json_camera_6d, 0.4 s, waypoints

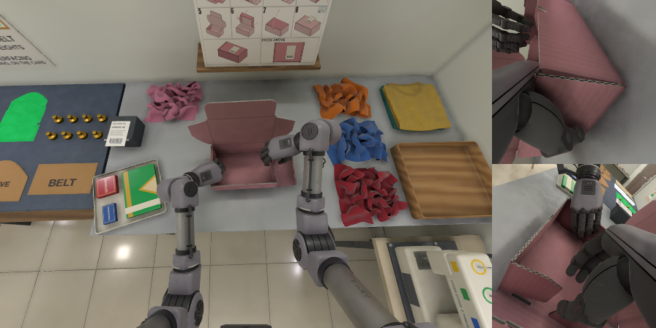R 105 -7 728, -9 34 94, -100 2 -10, 32, tips 15 24 124, 23 71 125, 5 71 126, -13 72 121, -33 72 109. L -126 27 793, -3 -25 97, -98 17 1, 4, tips 12 -36 123, 21 -54 124, 5 -57 123, -12 -59 121, -31 -60 110. Base. Head 0 69. Camera 1570, 0 -36 -93
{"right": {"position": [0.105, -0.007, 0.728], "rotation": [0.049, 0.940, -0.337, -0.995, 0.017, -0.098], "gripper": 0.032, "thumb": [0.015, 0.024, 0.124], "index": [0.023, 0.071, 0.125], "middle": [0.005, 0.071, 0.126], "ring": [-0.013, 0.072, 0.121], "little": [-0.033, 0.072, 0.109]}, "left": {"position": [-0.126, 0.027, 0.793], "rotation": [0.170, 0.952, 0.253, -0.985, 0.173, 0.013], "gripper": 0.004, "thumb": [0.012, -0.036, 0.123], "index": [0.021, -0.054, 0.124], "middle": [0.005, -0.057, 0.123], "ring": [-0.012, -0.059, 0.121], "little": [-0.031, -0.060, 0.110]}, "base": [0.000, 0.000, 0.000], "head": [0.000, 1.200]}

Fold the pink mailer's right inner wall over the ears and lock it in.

{"right": {"position": [0.137, -0.023, 0.682], "rotation": [0.022, 0.943, -0.333, -0.980, -0.045, -0.193], "gripper": 0.022, "thumb": [0.015, 0.029, 0.124], "index": [0.023, 0.066, 0.125], "middle": [0.005, 0.066, 0.125], "ring": [-0.013, 0.067, 0.121], "little": [-0.032, 0.067, 0.109]}, "left": {"position": [-0.125, 0.028, 0.794], "rotation": [0.176, 0.950, 0.258, -0.984, 0.177, 0.018], "gripper": 0.000, "thumb": [0.018, -0.063, 0.112], "index": [0.020, -0.043, 0.119], "middle": [0.005, -0.053, 0.121], "ring": [-0.012, -0.056, 0.120], "little": [-0.030, -0.057, 0.109]}, "base": [0.000, 0.000, 0.000], "head": [-0.002, 1.200]}
